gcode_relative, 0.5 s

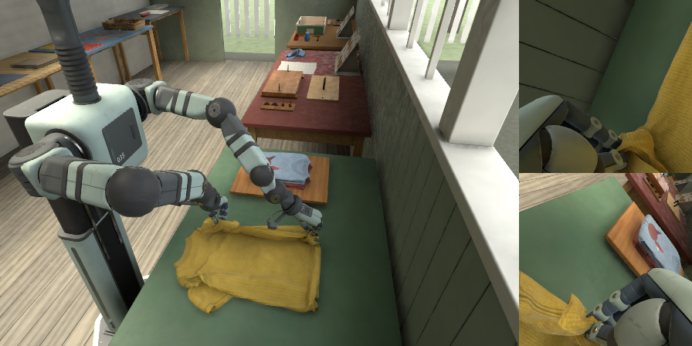R 364 23 901, 1 -5 -100, 7 100 -5, 0, tips 11 32 104, 18 41 105, 2 41 105, -11 38 102. L 669 67 862, 14 24 -96, -99 10 -12, 0, tips 12 -30 105, 18 -42 105, 3 -42 106, -10 -38 102. Base. Camera 676 -679 1610, -19 80 -58, 98 22 -2

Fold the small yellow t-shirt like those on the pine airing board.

T1 G91 G1 X3.0 Y-45.3 Z-37.1 A-1.3 B0.3 C8.9 S0.0
T2 G91 G1 X1.6 Y-22.3 Z-16.9 A5.1 B-1.2 C-1.6 S0.4
